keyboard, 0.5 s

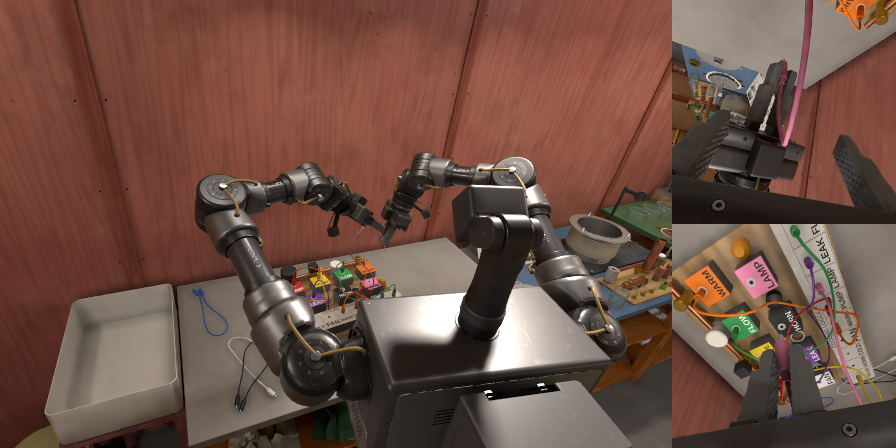R 202 653 1014, -28 96 -5, 21 1 -98, 11. L 143 566 981, 62 63 47, -60 0 80, 90. Camera 922, 4 51 86, 100 -7 0

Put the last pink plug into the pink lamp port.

R> a15 f38 w37 k2 j11 x11 L> a72 r38 s27 k4 q6 j2
